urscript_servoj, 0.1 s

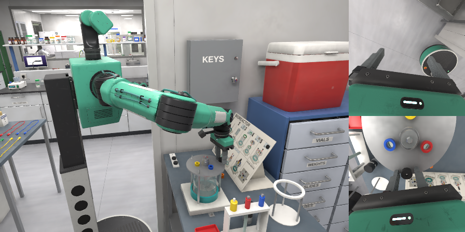R joints 97 78 -117 111 -98 69 -143, 488 -460 207, 5 -1 -100, 5 100 0, 37. L joints 7 64 -7 86 64 -88 0, 482 627 130, 0 0 -100, 0 -100 0, 110. Torso joints 825. Base. Camera -71 -1137 736, 41 84 -35, 90 -44 -2
servoj([1.6917, 1.3548, -2.0340, 1.9336, -1.7060, 1.2031, -2.4934]) # right
rq_move(169) # right
servoj([0.1144, 1.1107, -0.1249, 1.5048, 1.1152, -1.5440, -0.0043]) # left
rq_move(0) # left
set_torso([0.825])
set_base([0.000, 0.000, 0.0000])

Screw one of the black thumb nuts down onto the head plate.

servoj([1.6929, 1.3359, -2.0305, 1.9114, -1.6694, 1.2415, -2.5082]) # right
servoj([0.1102, 1.1123, -0.1221, 1.5078, 1.1168, -1.5429, -0.0031]) # left
set_base([0.000, 0.000, -0.0001])
